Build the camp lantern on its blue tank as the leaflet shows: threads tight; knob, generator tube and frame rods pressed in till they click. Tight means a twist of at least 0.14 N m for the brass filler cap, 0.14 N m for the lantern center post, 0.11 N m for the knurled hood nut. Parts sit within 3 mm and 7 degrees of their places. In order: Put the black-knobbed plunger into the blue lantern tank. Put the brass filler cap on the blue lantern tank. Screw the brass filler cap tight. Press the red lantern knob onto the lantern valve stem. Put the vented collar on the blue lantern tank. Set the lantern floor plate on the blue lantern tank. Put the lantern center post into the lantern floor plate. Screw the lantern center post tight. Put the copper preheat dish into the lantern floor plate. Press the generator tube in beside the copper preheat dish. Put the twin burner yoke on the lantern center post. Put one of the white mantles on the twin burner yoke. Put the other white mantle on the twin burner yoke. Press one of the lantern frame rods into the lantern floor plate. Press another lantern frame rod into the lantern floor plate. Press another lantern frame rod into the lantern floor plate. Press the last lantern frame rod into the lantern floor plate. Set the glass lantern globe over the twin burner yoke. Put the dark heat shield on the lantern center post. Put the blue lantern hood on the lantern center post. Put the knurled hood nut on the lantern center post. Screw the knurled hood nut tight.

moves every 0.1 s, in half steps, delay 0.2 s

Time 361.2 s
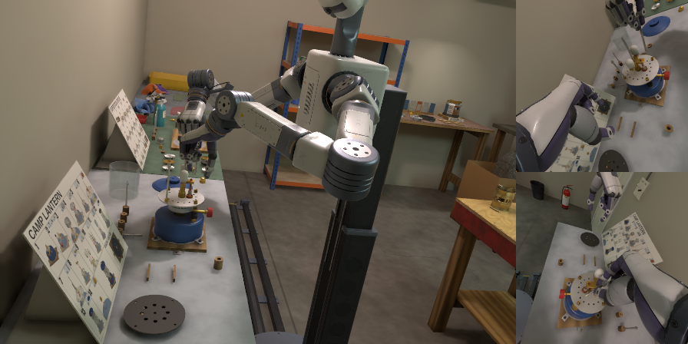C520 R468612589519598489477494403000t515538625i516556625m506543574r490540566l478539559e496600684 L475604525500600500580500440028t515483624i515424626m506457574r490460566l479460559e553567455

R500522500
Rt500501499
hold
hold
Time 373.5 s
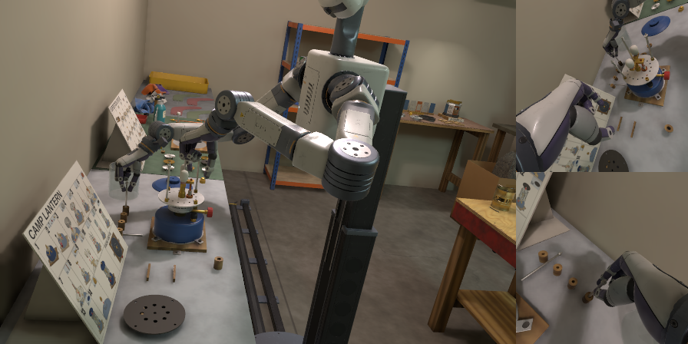C520 R410654601504598478410494457000t515537625i516557626m507543574r490540566l479539560e497608670 L474604525500600500580500440028t515483624i515424626m506457574r490460566l479460559e553567455

R500392500501490498500i500499499
R498378499500482500500
R497368501500478500500
R498364499500476500500e454438512
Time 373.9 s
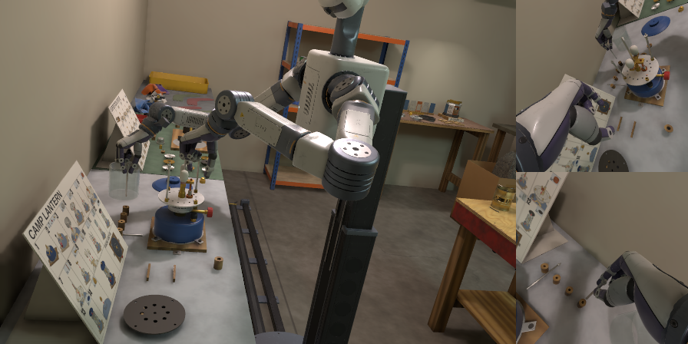C520 R410634601505598479412494453000t515537624i516556626m507543574r490540567l478539560e492602673 L475604525500600500580500440028t515483624i515424626m506457574r490460566l479460559e553567455

R500362500501476498500t500503499i500497499r500500499l500500499
R500364500501476498500t501504499i501496499m500500498r500500497l501500497
R503366499499476497500m500500497
R508370494498476499500m500500497r500500497
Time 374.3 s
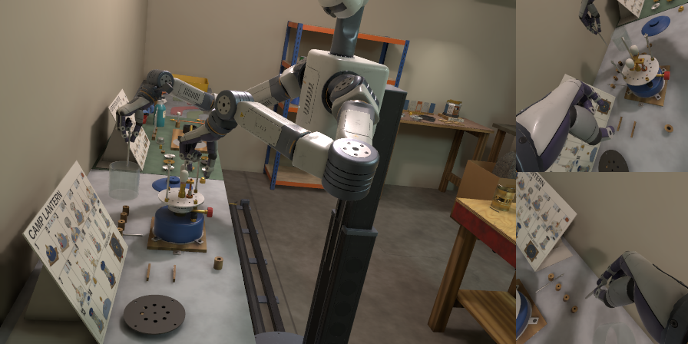C520 R410606601508598480421494439000t515538624i516556625m507543574r490540566l478539560e483589674 L475604525500600500580500440028t515483624i515424626m506457574r490460566l479460559e553567455

R529376482500474500500t500503499i500497499m500500497r500500497l500501498
R553392467500472500500m500500497r500501498
R582422451500470500500r500501498l500501498
R602454441501472498500
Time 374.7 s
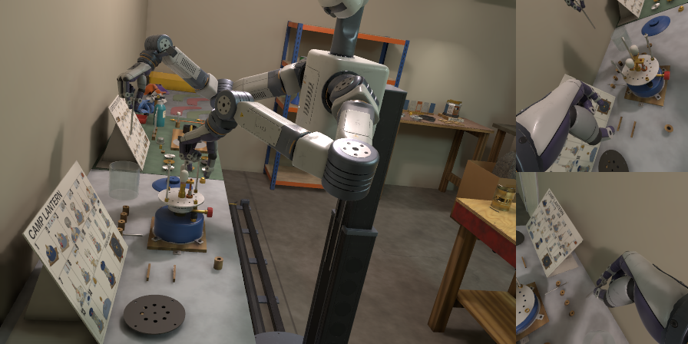C520 R414580599512598482433494426000t515538624i516556625m507543570r490540562l479540556e475577671 L474604525500600500580500440028t515483624i515424626m506457574r490460566l479460559e553567455

R615480435501474498500
R615494433501476498500
R615502433499476497500
R615504433498476499500
